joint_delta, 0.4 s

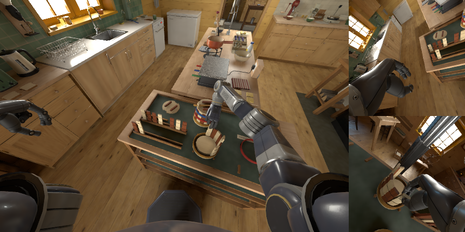R joints 15 69 -71 19 82 -114 -156, 514 -233 164, -6 4 -100, -94 33 7, 5, tips 15 36 124, 24 55 125, 7 57 125, -10 43 56, -22 42 51. L joints -85 -67 147 114 82 -112 2, 313 434 453, 0 0 -100, -100 0 0, 23, tips 15 -28 124, 24 -66 125, 6 -65 125, -10 -40 66, -21 -39 59. Torso joints 756. Base. Head 0 52. Camera 109 1 771, 62 0 -78, 0 -100 0

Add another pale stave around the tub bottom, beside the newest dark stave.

R513488502517493521515495t502511496i499493497m499495498r500500500l501500501 L500500500501501500501499t500500500i499500500m500500500r500500500l500500501 B500500500
